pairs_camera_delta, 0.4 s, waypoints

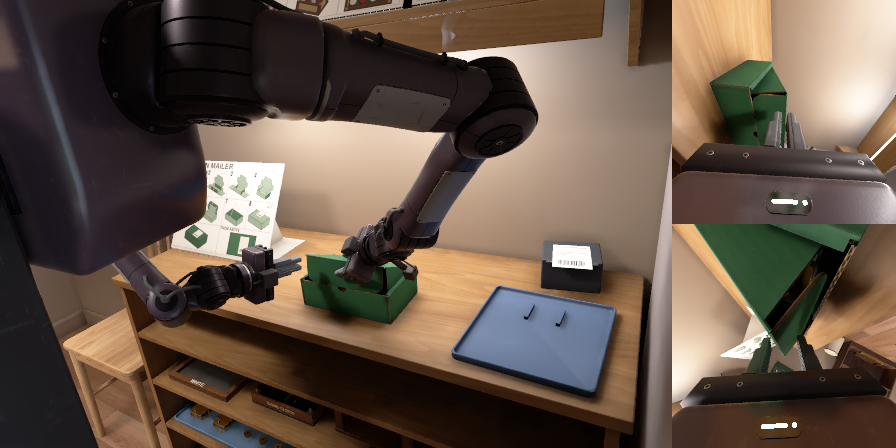R 19 88 1034, -41 29 87, -36 82 -44, 37. L -91 87 1034, 72 -17 67, 1 -97 -26, 7. Base. Camera 1368, -12 -93 -35

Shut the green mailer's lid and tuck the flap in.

R: position x=+0 y=+23 z=+1 rotation rx=+8.6 ry=+1.5 rz=-5.6 grip=-1 | L: position x=+0 y=+0 z=+0 rotation rx=+0.0 ry=-0.5 rz=-0.4 grip=+1 | base forward=+0 left=+0 turn_left=+0.0
